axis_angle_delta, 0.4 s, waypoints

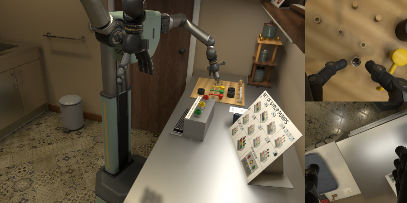R 450 -498 1321, 0 0 -100, 0 100 0, 126, tips 0 -75 145, 23 74 147, 0 74 147, -23 74 147. L 350 664 928, 25 23 -94, 66 -75 0, 31, tips 0 25 145, 23 -98 134, 0 -23 146, -23 -103 129. Base. Camera 974 -1141 1626, -51 74 -44, 82 58 3

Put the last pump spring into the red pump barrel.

right position: 0.0 0.0 0.0; rotation: 0.83 -0.55 -0.10 0.1
left position: 0.1 0.1 -1.2; rotation: -0.33 -0.95 0.00 0.7; gripper: 3.1; thumb: 0.0 0.0 0.0; index: 0.0 -0.5 -0.5; middle: 0.0 0.0 0.0; ring: 0.0 0.1 0.1
base: 0.0 0.0 0.0
